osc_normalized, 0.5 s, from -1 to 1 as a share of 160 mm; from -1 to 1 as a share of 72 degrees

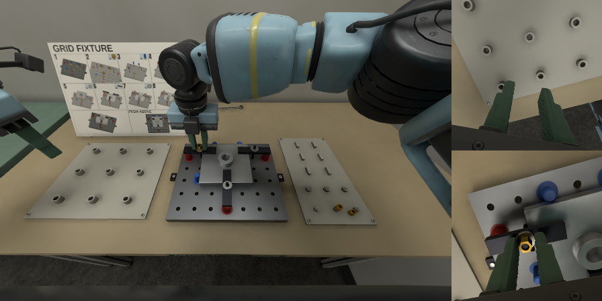R 515 74 75, -1 0 -100, -3 -100 0, 20. L 425 365 159, 0 0 -100, -51 -86 0, 29. Base. Head 0 48. Camera 214 0 384, 67 0 -74, 0 -100 0

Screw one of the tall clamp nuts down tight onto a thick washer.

[0.001, 0.001, -0.001, 0.002, 0.000, 0.805, 0.63, 0.000, 0.000, 0.000, 0.000, 0.000, 0.000, 0.48, 0.000, 0.000, 0.000, 0.000, 0.000]
